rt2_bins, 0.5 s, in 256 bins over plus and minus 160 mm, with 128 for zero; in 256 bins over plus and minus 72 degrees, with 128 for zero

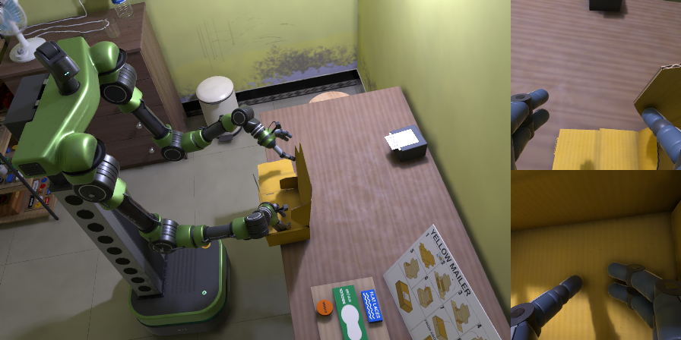R 605 -118 787, 43 26 -86, 16 -97 -21, 25, tips 0 -22 146, 12 21 147, -12 20 145. L 660 147 908, 70 6 -71, 8 -100 0, 99, tips 0 59 145, 12 -57 147, -12 -57 146. Base. Camera 704 -1132 2339, -10 63 -77, 99 -4 -16

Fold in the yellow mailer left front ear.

0 128 128 128 128 128 128 167 128 128 128 128 128 128 128 128 128 137 129 127 128 128 128 55 128 128 128 128 128 128 128 128 128 128 128 128
